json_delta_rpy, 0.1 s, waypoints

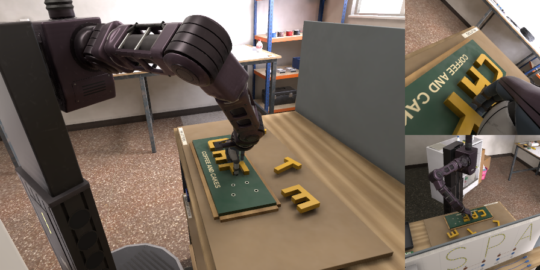R 267 -381 898, 1 0 -100, 61 79 1, 41, tips 13 10 104, 16 63 105, 3 63 105, -10 64 102, -23 58 92. Base. Camera -273 -765 1341, 66 61 -45, 65 -75 -7

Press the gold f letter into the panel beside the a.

{"arm": {"position": {"x": -0.8, "y": -0.5, "z": 0.4}, "rotation": {"roll": -0.6, "pitch": -0.1, "yaw": 0.0}, "grip": 0.34, "thumb": {"thumb_x": 1.0, "thumb_y": 16.0, "thumb_z": -2.0}, "index": {"index_x": 1.0, "index_y": -8.0, "index_z": -1.0}, "middle": {"middle_x": 0.0, "middle_y": -5.0, "middle_z": -1.0}, "ring": {"ring_x": 0.0, "ring_y": -2.0, "ring_z": 0.0}, "little": {"little_x": 0.1, "little_y": -0.2, "little_z": 0.0}}, "base": {"forward": -0.2, "left": -0.3, "turn_left": 0.0}}
